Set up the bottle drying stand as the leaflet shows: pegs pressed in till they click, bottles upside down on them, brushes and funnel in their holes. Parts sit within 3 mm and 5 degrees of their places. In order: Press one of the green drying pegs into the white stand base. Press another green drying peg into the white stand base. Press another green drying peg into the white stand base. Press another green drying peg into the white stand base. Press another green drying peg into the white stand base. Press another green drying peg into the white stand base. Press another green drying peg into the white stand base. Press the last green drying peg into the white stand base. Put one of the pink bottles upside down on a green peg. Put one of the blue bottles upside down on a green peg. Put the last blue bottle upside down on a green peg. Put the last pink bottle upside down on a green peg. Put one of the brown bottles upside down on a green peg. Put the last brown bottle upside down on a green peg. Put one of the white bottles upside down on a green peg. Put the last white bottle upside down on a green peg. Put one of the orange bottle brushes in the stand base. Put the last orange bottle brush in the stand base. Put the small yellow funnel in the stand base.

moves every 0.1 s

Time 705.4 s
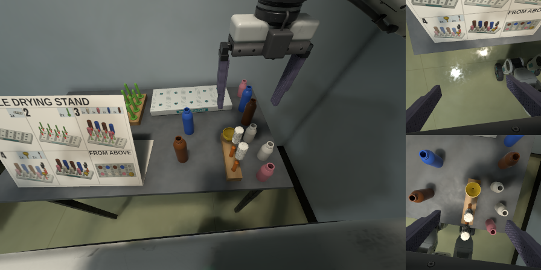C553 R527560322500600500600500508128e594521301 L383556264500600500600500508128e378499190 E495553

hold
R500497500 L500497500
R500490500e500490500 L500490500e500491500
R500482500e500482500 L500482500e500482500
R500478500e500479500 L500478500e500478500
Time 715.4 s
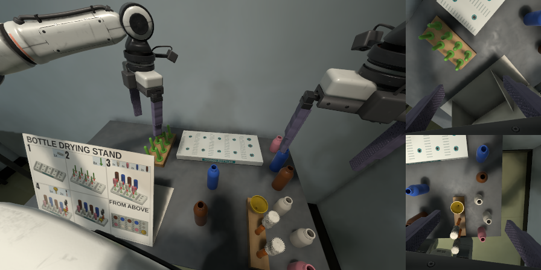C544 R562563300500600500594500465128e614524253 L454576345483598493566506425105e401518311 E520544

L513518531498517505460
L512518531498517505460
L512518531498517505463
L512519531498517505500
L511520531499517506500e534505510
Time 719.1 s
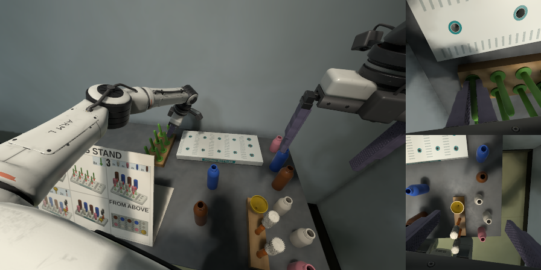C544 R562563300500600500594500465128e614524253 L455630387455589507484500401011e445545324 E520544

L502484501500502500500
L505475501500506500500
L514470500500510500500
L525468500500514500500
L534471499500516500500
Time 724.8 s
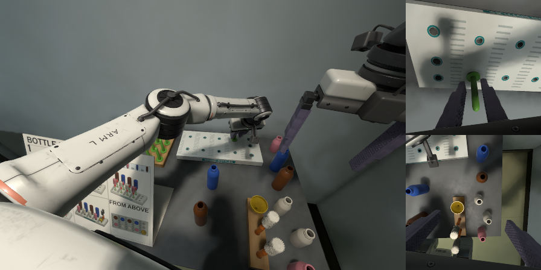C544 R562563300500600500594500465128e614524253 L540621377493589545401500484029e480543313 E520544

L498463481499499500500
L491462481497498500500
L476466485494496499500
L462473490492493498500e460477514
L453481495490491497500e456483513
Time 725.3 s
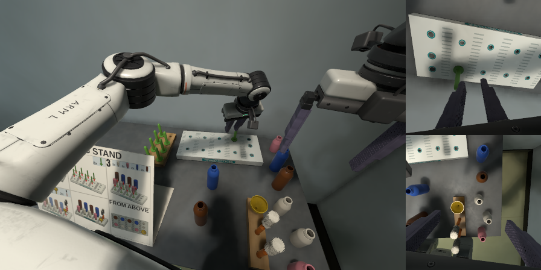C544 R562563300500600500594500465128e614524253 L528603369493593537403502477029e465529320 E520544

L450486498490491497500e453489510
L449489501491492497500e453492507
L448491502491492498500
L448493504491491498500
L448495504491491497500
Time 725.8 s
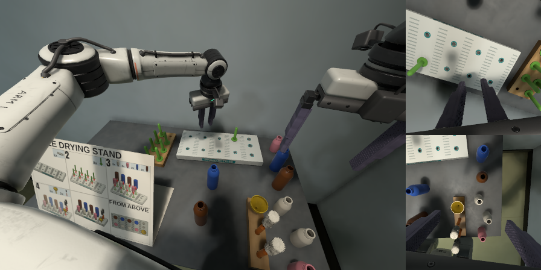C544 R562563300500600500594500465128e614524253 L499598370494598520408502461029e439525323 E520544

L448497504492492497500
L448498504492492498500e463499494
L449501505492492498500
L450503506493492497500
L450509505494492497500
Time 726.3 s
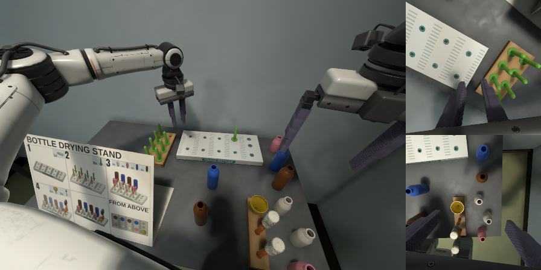C544 R562563300500600500594500465128e614524253 L473598372497600507414501448029e418526320 E520544

L452514505494493497500
L460520505496495498500
L471523503498497500500e487508495
L484519502e495503498
L495513501e500502500
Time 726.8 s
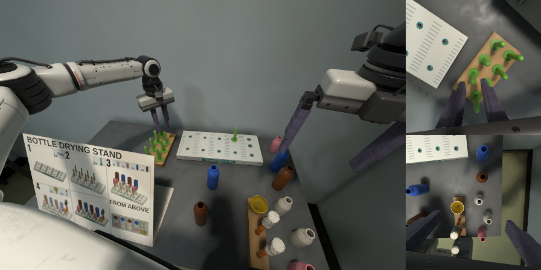C544 R562563300500600500594500465128e614524253 L454608374500600500419500441029e408531317 E520544

L500506500e500502500
Le500501500
L500500500
hold
L500501500
L500506500
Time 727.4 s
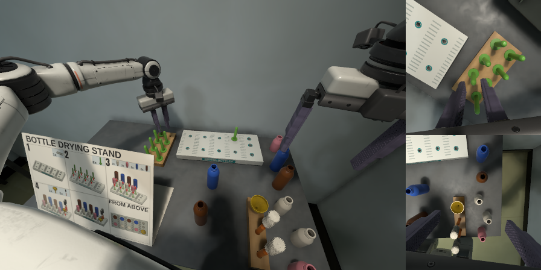C544 R562562300500600500594500465128e614523253 L455609374500600500419500442029e408531317 E520544

L500513500
L501526500
L501537500
L500538500
L499533501
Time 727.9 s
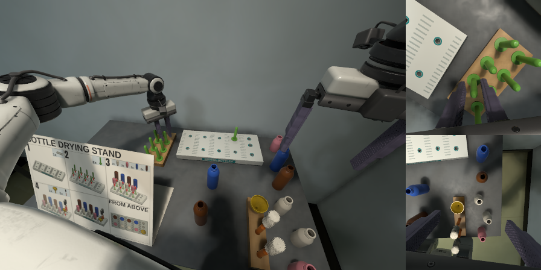C544 R562562300500600500594500465128e614523253 L455624374500600500419499442029e410538318 E520544

L500522500
L500511500
hold
hold
L500500500500501500471
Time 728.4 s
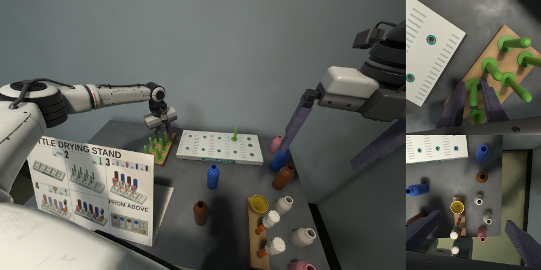C544 R562562300500600500594500465128e614523253 L455630375500600500419500442029e411541318 E520544

hold
hold
hold
L500499500
L500494500
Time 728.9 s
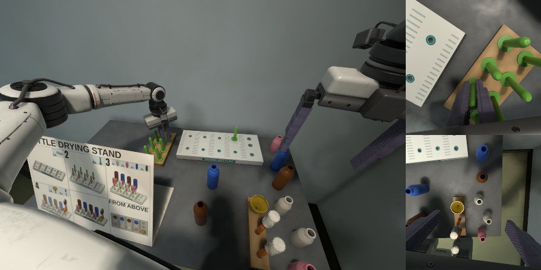C544 R562562300500600500594500465128e614523253 L455630375500600500418500442012e411541318 E520544

L501488500
L505480499e498488499
L512474498e501485500
L525472496e510487505
L538473494e520489508
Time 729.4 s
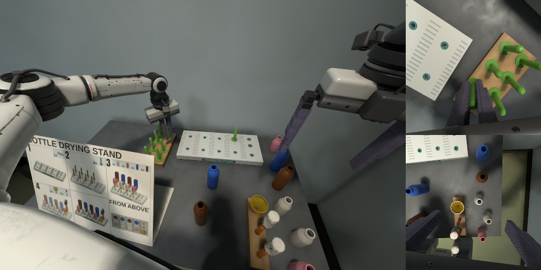C544 R562563300500600500594500465128e614524254 L461619374500600500418500442012e412536319 E520544

L545477493e526490509
L548482492e530491509
L548486491499499500500
L549489491499499501500
L550493490499499501500
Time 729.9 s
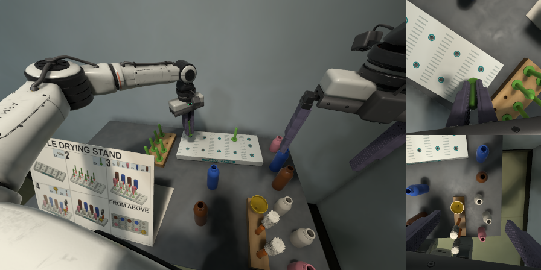C544 R562563300500600500594500465128e614524253 L484610370499600499419499442012e429532323 E520544

L550496490499498501500
L550498490
L550501490500498500500e545501498
L550504490501498500500e546501495
L550508490502498499500e545506493
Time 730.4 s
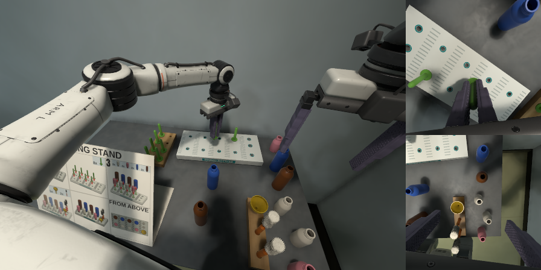C544 R562563300500600500594500465128e614524253 L515609363497600498421496439012e455533323 E520544

L549514489502499498500e541510489
L546518490502499497500
L536522492
L524524494
L511519497
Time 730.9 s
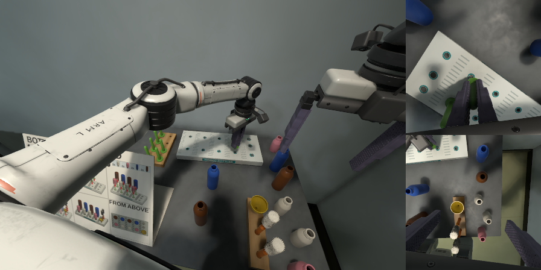C544 R562563300500600500594500465128e614524253 L535619358500600499422499437012e475541316 E520544

L503512500
L500506501
hold
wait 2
L500500500
L500501500
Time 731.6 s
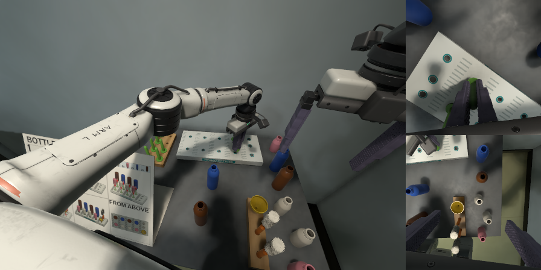C544 R562563300500600500594500465128e614524253 L537623358500600500422500437012e477543315 E520544

L500505499
L500509500
L500511500
L500512500
L501513499
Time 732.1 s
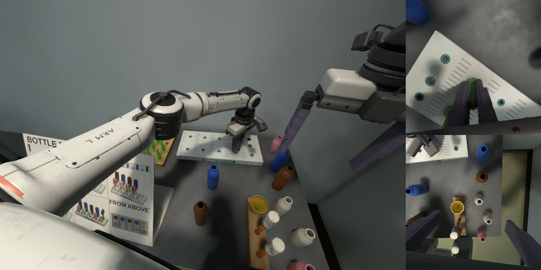C544 R562563300500600500594500465128e614524254 L537627358500600500422500437012e478546314 E520544

L501514499
L501512499
hold
L500503499
L500499499
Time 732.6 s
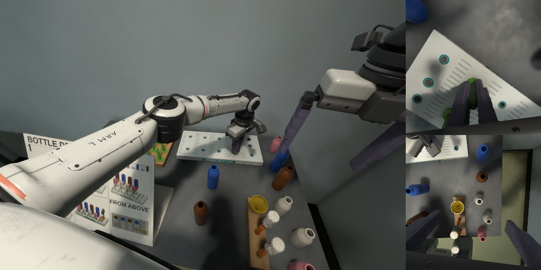C544 R562563300500600500594500465128e614524254 L537629358500600500422500437012e478547314 E520544

L501498499
hold
hold
hold
L501499499
L501501499500500500517
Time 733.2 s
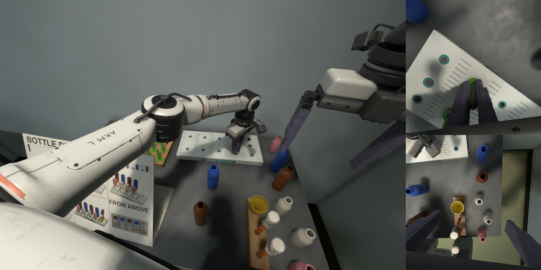C544 R562563300500600500594500465128e614524253 L537629358500600500422500437012e478547314 E520544

hold
hold
hold
hold
hold
L499499501
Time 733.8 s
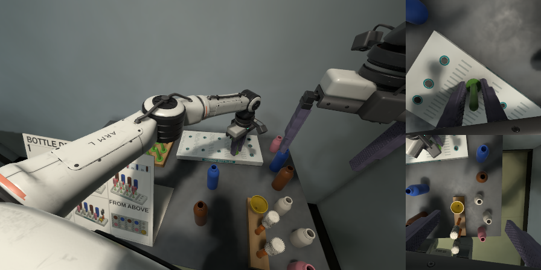C544 R562563300500600500594500465128e614524253 L537629358500600500422500437029e478547314 E520544

L499493501
L500484500
L500472500
L499462500e492475506
L497453500
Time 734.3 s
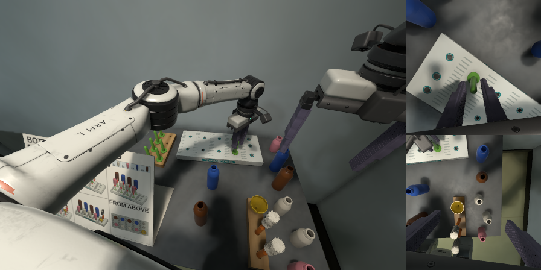C544 R562563300500600500594500465128e614524253 L537615358500600501422500437029e475540316 E520544

L493450500
L483452499500499501500
L473456499501498502500
L461466500503495505500e465473508
L452478500504492508500
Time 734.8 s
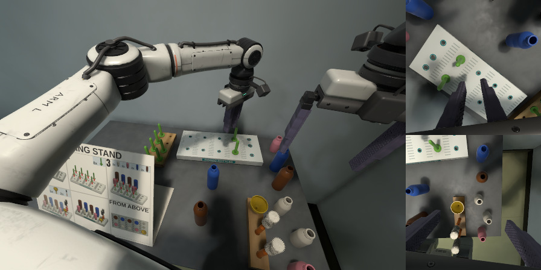C544 R562563300500600500594500465128e614524253 L522592358495600505426499433029e461524321 E520544

L446491500505489509500
L443500501507488510500
L442506500507488511500e467493502
L444510500507488511500e471494500
L445514500507488510500e473499500
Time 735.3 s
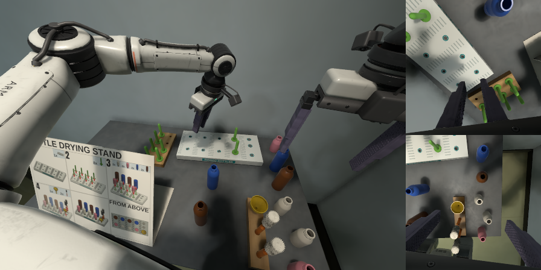C544 R562563300500600500594500465128e614524253 L492593358474596515443498418029e440519322 E520544

L446516500507488510500e474501499
L446518500507488510500e476502498
L449520500506490508500
L455525501503494505500
L463529502501497503500
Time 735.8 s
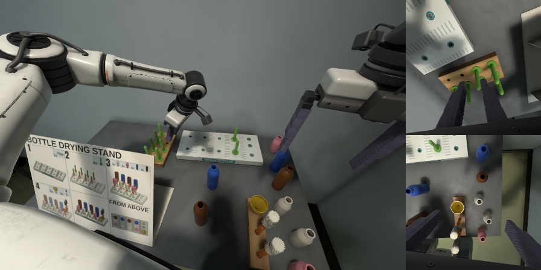C544 R562563300500600500594500465128e614524253 L464605358459589519458500409029e426521321 E520544

L477524502
L490514502
L497505501
hold
L500500500
hold
L500501500
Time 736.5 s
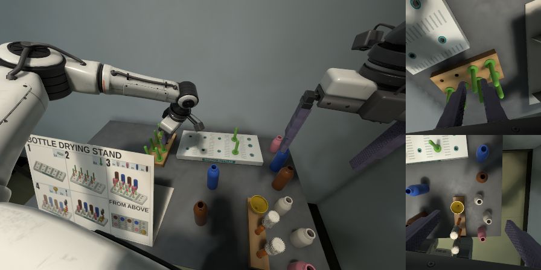C544 R562563300500600500594500465128e614524253 L460610359458589519459500409029e422525321 E520544

L498505501
L495512503
L489524505
L485533507e495514500
L484534507e496513500
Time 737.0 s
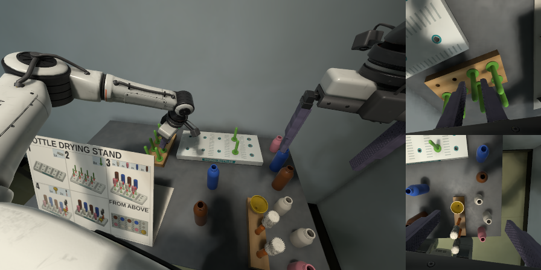C544 R562563300500600500594500465128e614524253 L456618360458589519459500409029e421529321 E520544

L486529506e497512500
L491519504e499507500
L496510502e499506500
L499503502e497502499
hold
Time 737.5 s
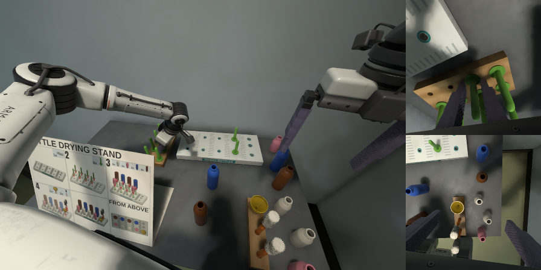C544 R562563300500600500594500465128e614524253 L451630363458589519459500409029e420533321 E520544

hold
L500500500500500500471
hold
hold
hold
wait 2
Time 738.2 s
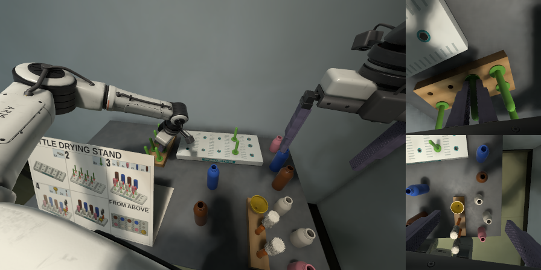C544 R562563300500600500594500465128e614524253 L451630363458589519459500409012e420533321 E520544

hold
L501495500
L501489500
L504480501
L510473503500502500500
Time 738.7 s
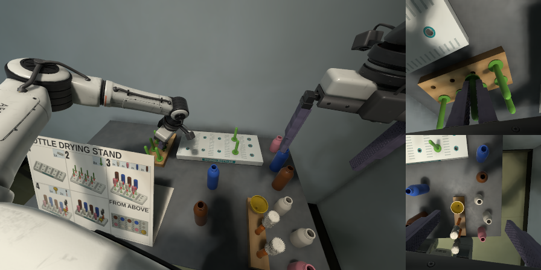C544 R562563300500600500594500465128e614524253 L452623364459589519458500409012e419531321 E520544

L524471506499506500500
L535473510499510502500
L542477512499513502500e533490506
L546481513499514501500e536492505
L547486514499514500500e536494503
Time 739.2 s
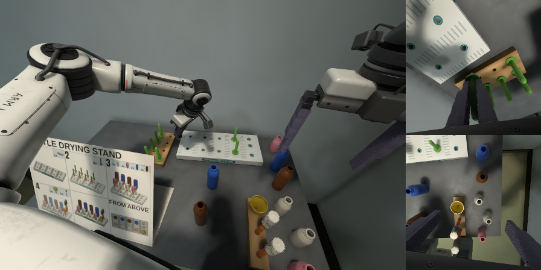C544 R562563300500600500594500465128e614524253 L473610369461589525440497420012e433526323 E520544

L548490514500514500500
L549494514500514500500
L550498514500515499500
L550503514501515498500
L550506514501515498500
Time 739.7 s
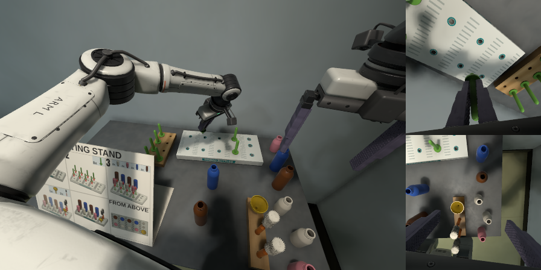C544 R562563300500600500594500465128e614524253 L501609377471589534420497440012e453528323 E520544

L549512514501516498500
L546517514502516498500
L534523511502513498500e525515493
L521525507502508498500
L510520504502504499500
